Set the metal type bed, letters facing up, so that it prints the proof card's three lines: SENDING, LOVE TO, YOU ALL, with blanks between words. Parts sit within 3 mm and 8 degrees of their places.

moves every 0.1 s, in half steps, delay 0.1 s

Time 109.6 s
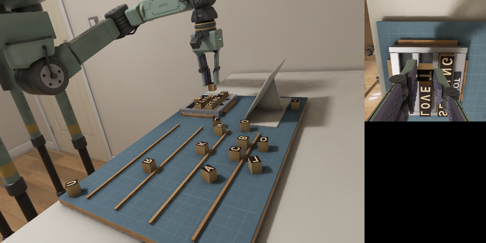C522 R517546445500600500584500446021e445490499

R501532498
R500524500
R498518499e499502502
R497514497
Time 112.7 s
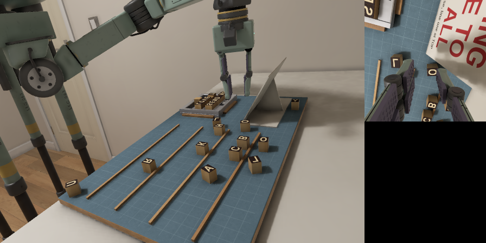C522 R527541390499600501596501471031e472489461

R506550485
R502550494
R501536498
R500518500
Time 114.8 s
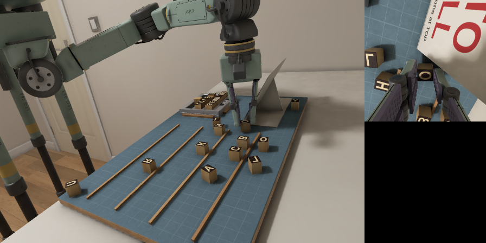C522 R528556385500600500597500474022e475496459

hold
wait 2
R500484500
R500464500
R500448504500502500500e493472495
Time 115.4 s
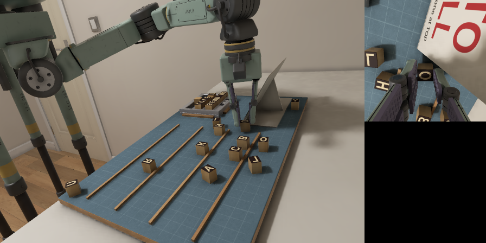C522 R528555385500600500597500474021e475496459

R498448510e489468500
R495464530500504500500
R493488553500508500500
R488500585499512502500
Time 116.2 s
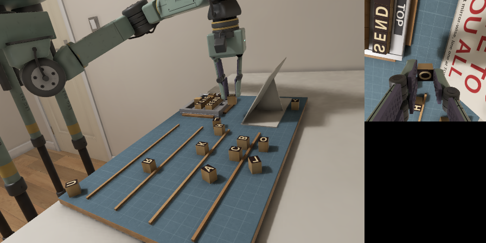C522 R525545410500600500593500462021e465491477

R480502635501518503500e433512582
R483502622501516503500e442510566
R485502597501514503500e452508548
R490502567502510501500
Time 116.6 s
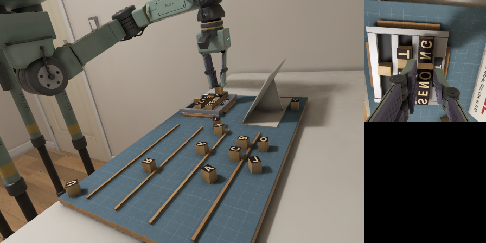C522 R520546438500600500587500450021e451493495

R494502540502506501500
R498500518
R500500506
R500500500500500500500
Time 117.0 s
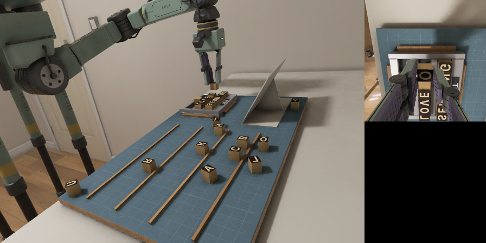C522 R519546448500600500584500446021e446494500

hold
R500502500
R500514500498498499500
R498524499498496499500
R496524499
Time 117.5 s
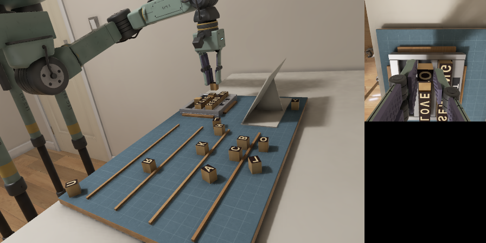C522 R519547448500600500584500446021e446495500

R497516497
R499512497
R500512500
R500514500
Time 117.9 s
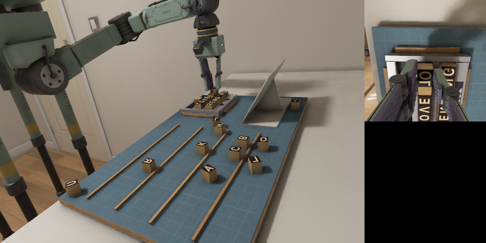C522 R518551447500600500585500447021e445497501

R500512500
R500508500
hold
hold
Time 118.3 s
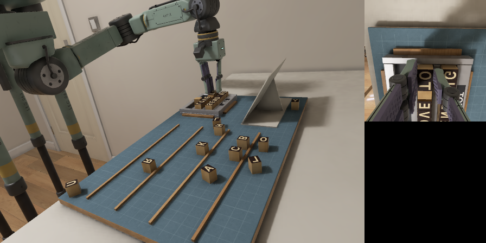C522 R518553447500600500585500447021e446498501

R500502500500500500510
R500502500500500500504
hold
hold
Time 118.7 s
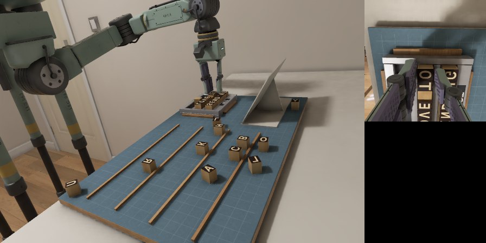C522 R518553447500600500585500447026e446498501

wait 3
R500484500e497484497
R500468500500500500505
R500462500
R500470500
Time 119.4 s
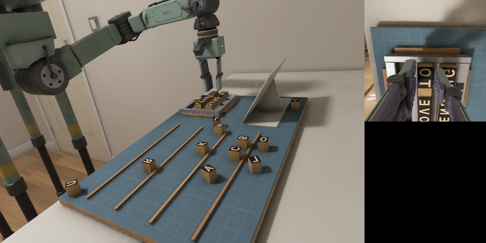C522 R518550447500600500585500447026e445496501

R500486500
R500502500
hold
hold
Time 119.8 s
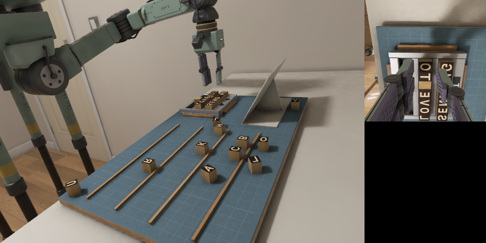C522 R518547447500600500585500447031e445495500

hold
hold
R497500501 B502500500
R490500503 B505500500
R485500505 B508500500
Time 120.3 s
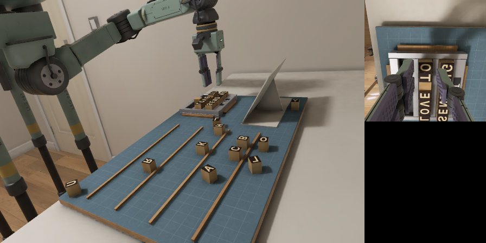C522 R518547447500600500585500447031e445495500

R482502508 B510500500
R477500511 B513500500
R474500512 B514500500
R473500509 B515500500
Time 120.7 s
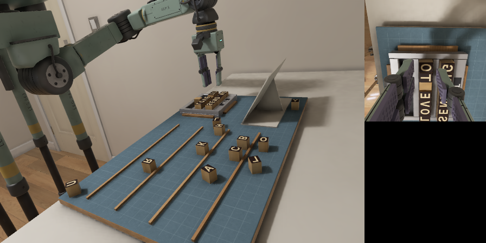C522 R518547447500600500585499447031e446495501

R475500510 B514500500
R477500511e479492511 B512500500
R480500508 B510500500
R485498505 B508500500
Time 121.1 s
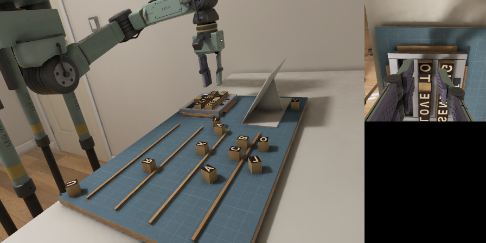C522 R518547447500600500585499447031e446495502

R490500503
hold
hold
hold
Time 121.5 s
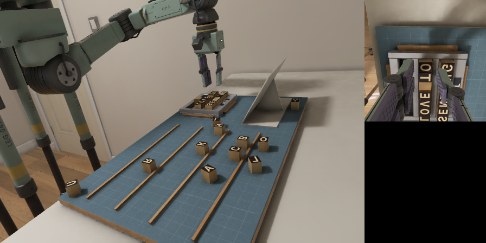C522 R518547447500600500585500447031e446494502

hold
hold
hold
R509484493500508500500
R521462482500518500500
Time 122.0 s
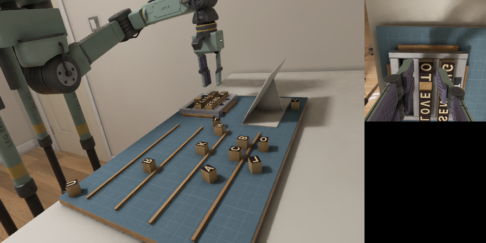C522 R518547447500600500585500447031e446494502

R541432464500536500500
R562412446500554500500e570468438
R582402428500572500500e588466413
R596408418503584499500e597472393
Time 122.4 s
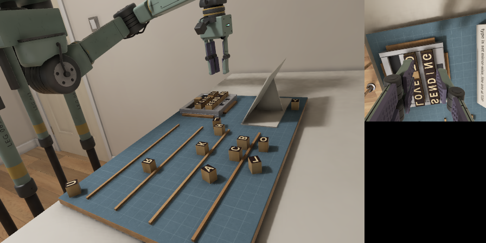C522 R526534441500600499570499428031e455490495

R602436414503588499500e597488382
R604464410501590498500e588498377
R602492414501588498500e577508373
R596512418501584498500e565514370
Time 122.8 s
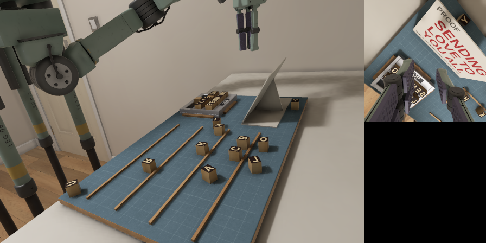C522 R547520423499600499514499401031e476487470

R583536431501572498500
R564560447501556496500
R544584467501536496500
R523598483501520496500
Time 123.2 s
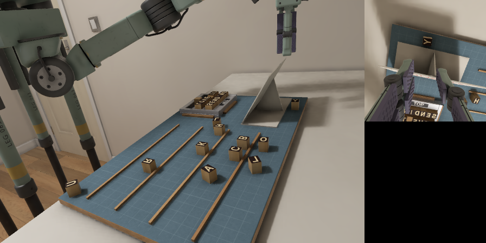C522 R564526408499600500463499407031e487492446

R510600495e507546526
R504590500e502538529
R500566500
R500540500
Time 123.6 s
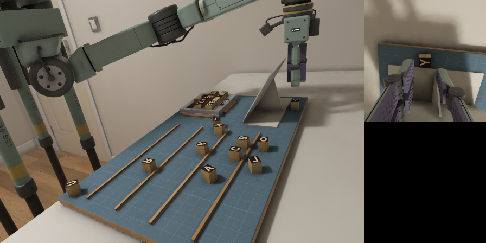C522 R567546406500600500455500411031e489501448

R500518500
hold
hold
hold
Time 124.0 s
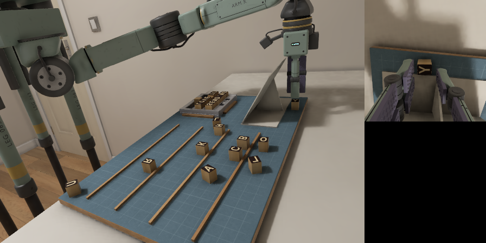C522 R567551406500600500455500411031e489504450

R508482496
R519464490
R530448483
R537442482
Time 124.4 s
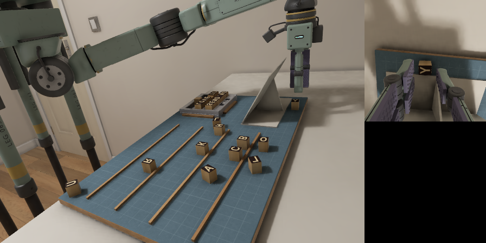C522 R570546405500600500455500411031e490502447

R537448482500500500500
R530462483
R517480487e494486378
Re492492424
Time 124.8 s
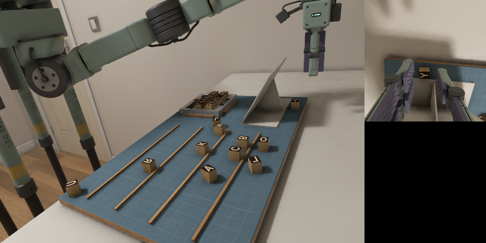C522 R576537401499600499455499411031e491498424

R504492500
R501498503
hold
hold
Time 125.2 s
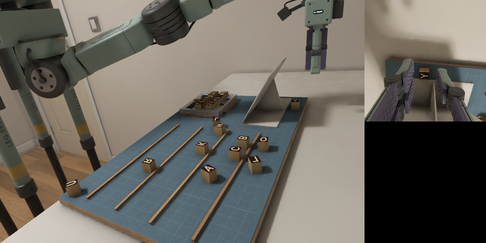C522 R577536401500600500455500411031e490497415

hold
R497512503
R491522507
R481534516
R468550518
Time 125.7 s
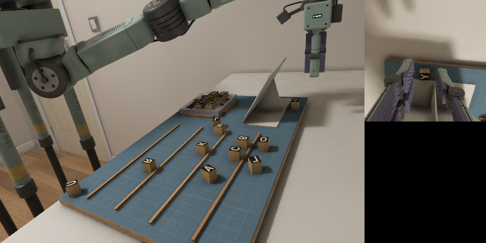C522 R576538402500600500455501411031e490495425

R463560520
R468550518
R477534511
R487518506
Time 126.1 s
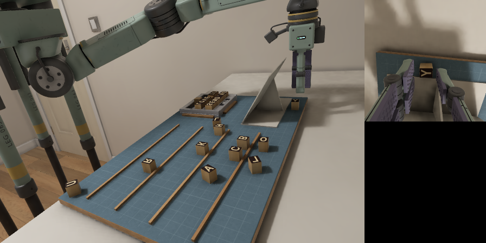C522 R569549405501600500455501411031e488494445

R494506504499500502500
hold
R500500500
R501496498
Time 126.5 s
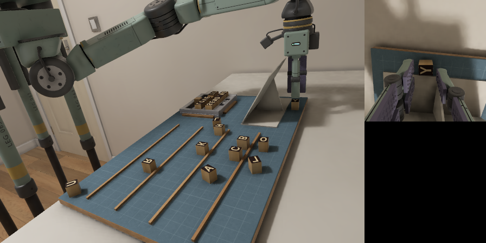C522 R567551406500600500455500411031e487494448

R500482500
R500458500
R500428500
R500414500
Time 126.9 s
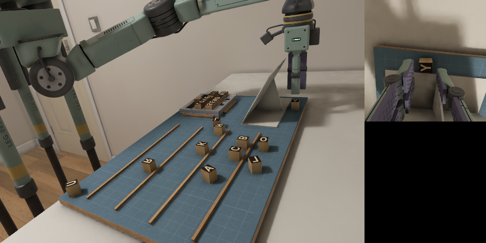C522 R567547406500600500455500411031e487493447

R500426500
R500448500
R502474501
hold
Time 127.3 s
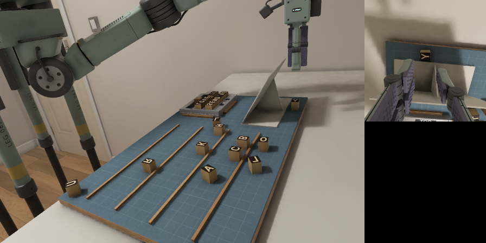C522 R567532406500600500455500411031e487488443

hold
hold
R499512497e499496502
R498524499
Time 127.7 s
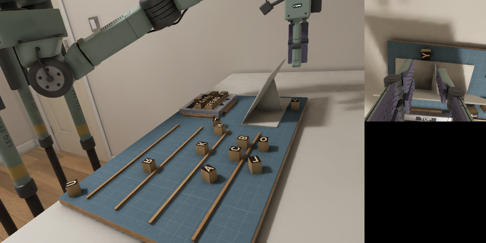C522 R568531406500600500455500411031e487488442

R500544500
R499560502
R498570499
R496566499
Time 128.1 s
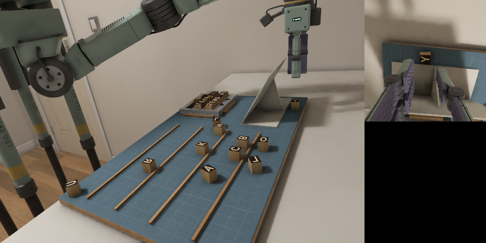C522 R567540406500600500455500411031e487491445

R498552499e501516513
R499534502
R500514500
hold
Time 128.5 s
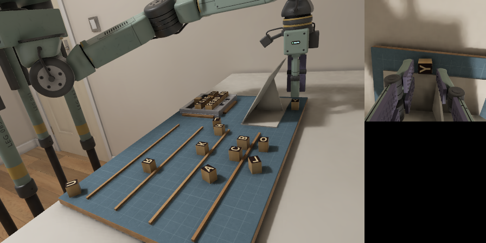C522 R567550406500600500455500411031e487494448

hold
hold
R508482496
R519464490
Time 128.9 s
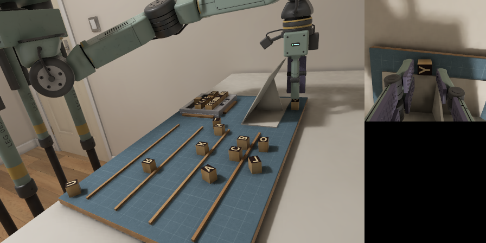C522 R567551406500600500455500411031e487495449

R530448483
R537440480
R539444480
R530464483
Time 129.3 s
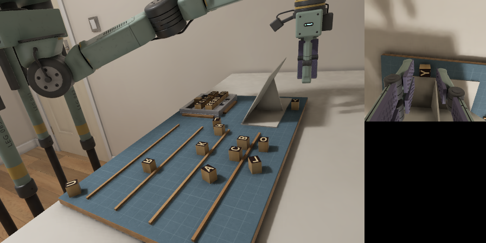C522 R574540403499600499455499411031e490494436

R515484488
hold
R502498501
hold
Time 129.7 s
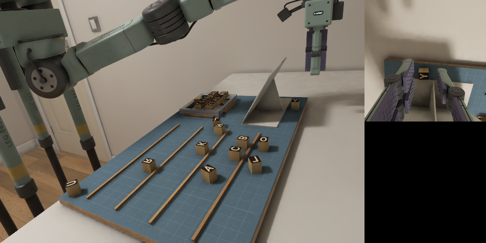C522 R576536401500600500455499411031e490497417

hold
R496514505
R488528510
R473546520e491484627
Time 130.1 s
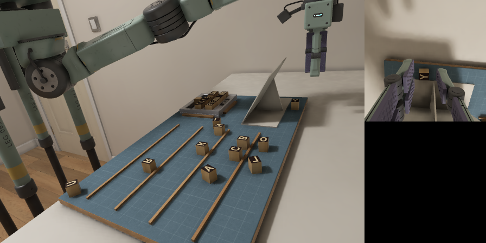C522 R576538401500600500455500411031e490496420

R463558520
R462556522500500500500
R471542515
R484524509
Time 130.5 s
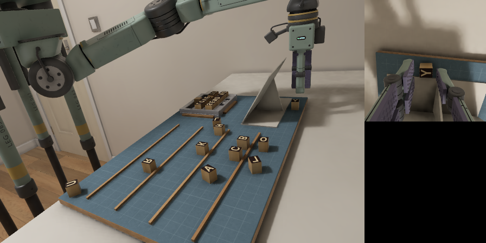C522 R569549405501600501455501411031e488494444

hold
hold
hold
R500482500
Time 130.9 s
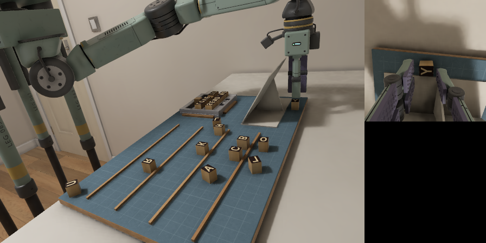C522 R568551406500600500455501411031e488495448

R500462500
R500432500
R500414500e493464474
R500422500
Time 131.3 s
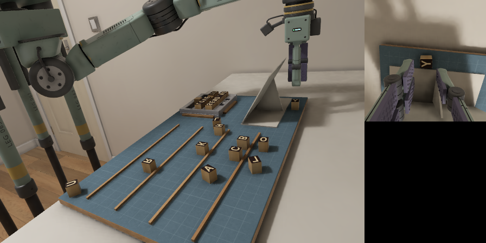C522 R568541406500600500455500411031e487492446

R500446500
R500476500499500502500
R500492500
hold
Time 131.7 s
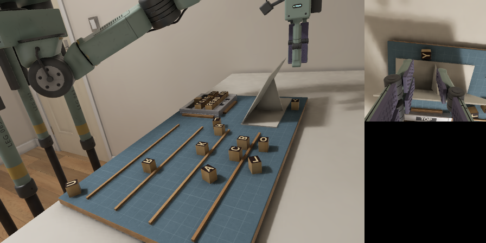C522 R568531406500600500455500411031e487487442

hold
R500510500
R500524500
R500546500
R498562499501500498500
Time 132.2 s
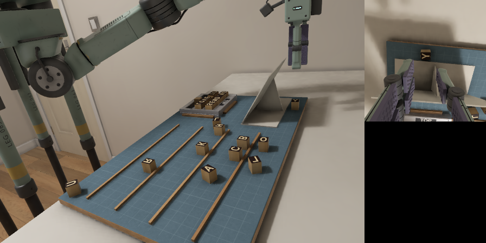C522 R568533406500600500455500411031e487488442

R497570501e500520530
R497566501e500518523
R497552501
R498532499
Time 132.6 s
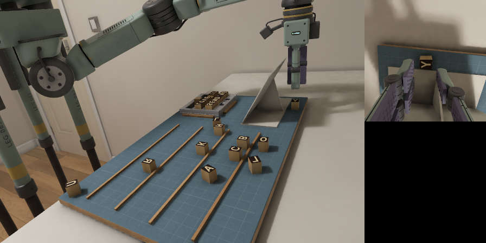C522 R567547406500600501455501411031e487493447

R500514500
R500504500
hold
hold
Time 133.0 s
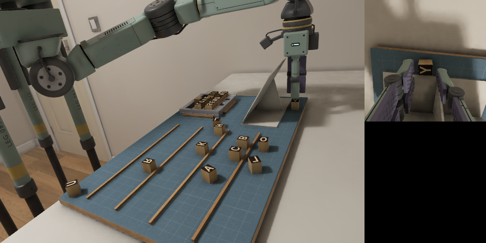C522 R567551406500600500455500411031e487495449

R508482496
R518464492
R532446484
R539440480
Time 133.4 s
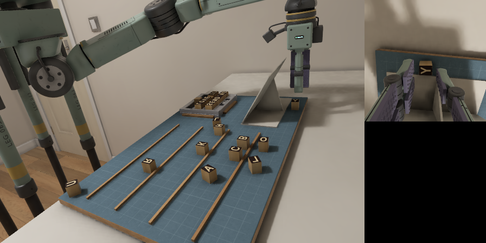C522 R570546405500600500455500411031e488494445

R539448480
R529468485500500500500
R515482488e496526360
Re492522405
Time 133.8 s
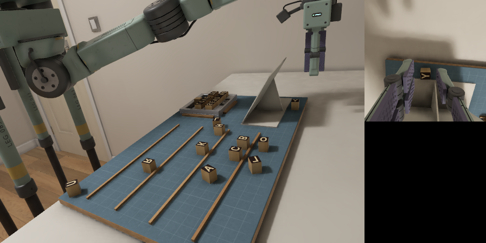C522 R577537402500600499455499411031e490496422

hold
R501500503
R500500500
hold
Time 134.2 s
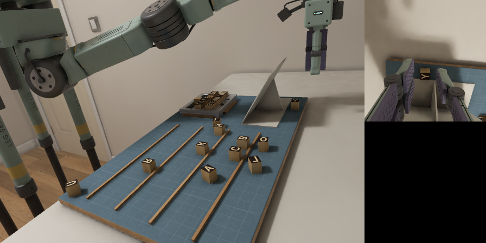C522 R577536401500600500455500411031e490498411

hold
hold
hold
R502506501e504484559
R496514505
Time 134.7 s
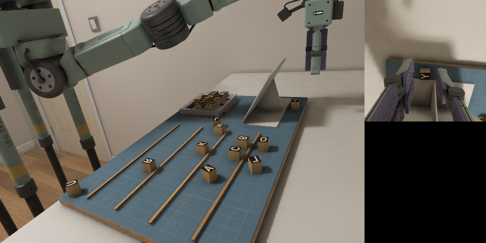C522 R577536401500600500455500411031e490499410

R490516511
R481524510
R472544513
R462560522
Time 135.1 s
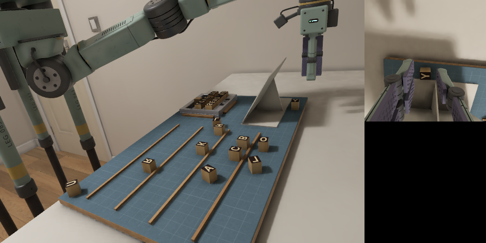C522 R574541403500600500455501411031e490494430

R465552519
R476536513
R487520506
hold
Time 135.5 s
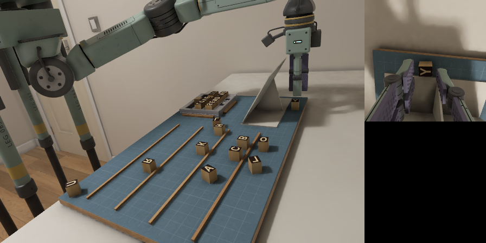C522 R568551406501600500455500411031e488494447

hold
hold
R500482500
R500460500
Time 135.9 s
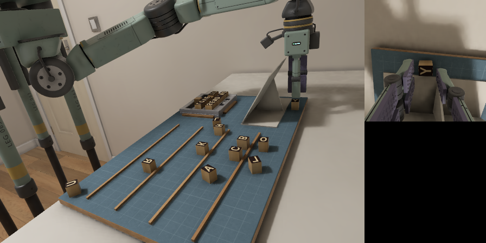C522 R568551406500600500455500411031e487494448

R500432500e498470478
R500416500e496464471
R500422500e495470473
R500446500e500482477
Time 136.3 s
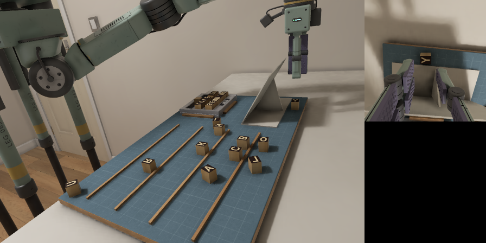C522 R568536406500600500455500411031e487489444

R501476503e500492487
R500492500e502496494
Re501500496
hold
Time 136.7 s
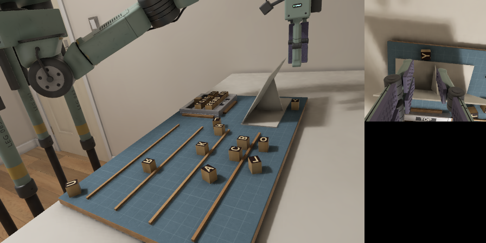C522 R568531406500600500455500411031e486486441

R500502500
R500510500
R499522502499500502500
R497544501
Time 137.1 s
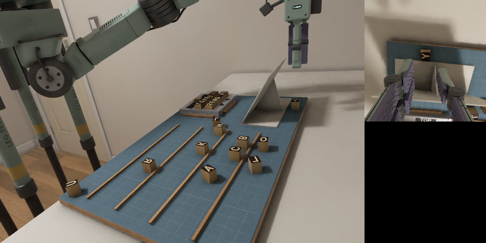C522 R568532406500600500455500411031e486487442

R498562499
R498570499e502520524
R498566499
R497552501
